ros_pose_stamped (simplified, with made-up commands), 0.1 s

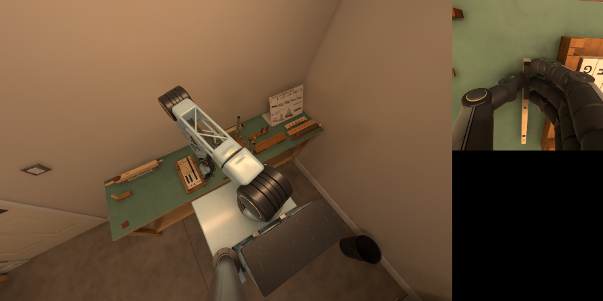R 493 80 40, 0 5 -100, -1 100 5, 5, tips 0 -16 175, 30 12 178, 0 12 178, -30 13 178. Base. Camera 0 172 1229, 45 -24 -86, -47 -88 0
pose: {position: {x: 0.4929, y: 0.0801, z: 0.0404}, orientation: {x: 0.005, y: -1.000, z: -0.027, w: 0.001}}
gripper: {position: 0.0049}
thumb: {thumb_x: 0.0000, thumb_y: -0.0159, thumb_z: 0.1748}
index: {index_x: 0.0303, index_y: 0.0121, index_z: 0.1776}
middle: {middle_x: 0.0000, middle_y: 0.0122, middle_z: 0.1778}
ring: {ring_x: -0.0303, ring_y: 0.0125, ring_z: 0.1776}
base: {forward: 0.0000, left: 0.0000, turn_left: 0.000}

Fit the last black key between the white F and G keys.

pose: {position: {x: 0.4968, y: 0.0917, z: 0.0723}, orientation: {x: 0.005, y: -1.000, z: -0.027, w: 0.001}}
gripper: {position: 0.0000}
thumb: {thumb_x: 0.0000, thumb_y: 0.0011, thumb_z: 0.1667}
index: {index_x: 0.0303, index_y: 0.0033, index_z: 0.1741}
middle: {middle_x: 0.0000, middle_y: 0.0023, middle_z: 0.1740}
ring: {ring_x: -0.0303, ring_y: 0.0034, ring_z: 0.1736}
